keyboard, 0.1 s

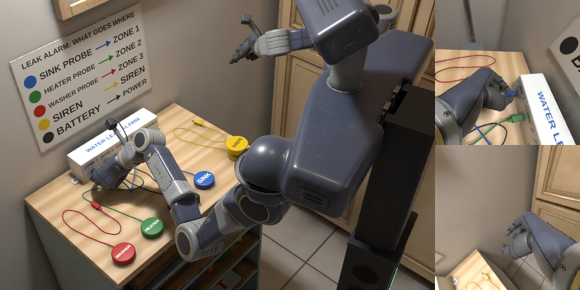R 37 846 1349, -66 72 20, 29 0 96, 12, tips 15 27 124, 15 66 125, 6 44 74, -10 40 66, -22 39 60. L -368 1032 1030, -44 67 60, 61 -26 75, 0, tips 15 -38 123, 16 -59 125, 6 -45 63, -10 -43 56, -22 -42 51. Base. Camera 1072, -1 67 74, 100 2 0

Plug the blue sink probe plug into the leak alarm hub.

L> a1 r3 w1
